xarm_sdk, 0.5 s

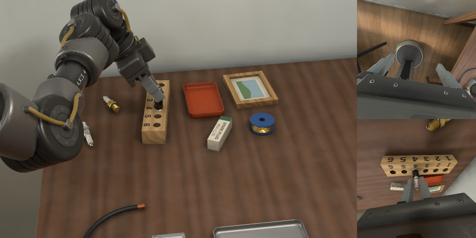R 553 -631 72, 8 -49 -87, 98 17 0, 17. L 385 -40 295, 0 0 -100, 0 -100 0, 110. Camera -471 -640 725, 82 -3 -58, -5 -100 -2
right.set_servo_cartesian([553.0, -631.2, 72.5, -179.8, 29.8, 100.1])
right.set_gripper_position(134)
left.set_servo_cartesian([384.7, -40.3, 295.2, -180.0, 0.0, 0.0])
left.set_gripper_position(850)

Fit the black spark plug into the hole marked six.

right.set_servo_cartesian([553.2, -631.5, 78.2, -179.9, 29.9, 100.1])
right.set_gripper_position(2)
